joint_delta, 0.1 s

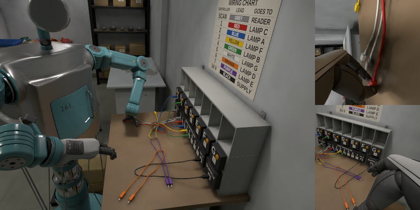R joints 69 83 -64 129 111 -46 10, 362 -199 295, -24 46 -85, 82 57 8, 96, tips 15 -12 123, 21 106 124, 4 106 125. L joints 67 64 -126 120 61 -99 146, 115 417 14, -67 4 -74, -6 -100 1, 1, tips 15 -35 124, 16 -58 125, 6 -44 66. Torso joints 356. Base. Camera 683 -537 692, -30 84 -46, 93 36 3

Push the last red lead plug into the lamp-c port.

R499500499500500501499500t500500500 L546522484544513473500499t502485495i502514495m500500497
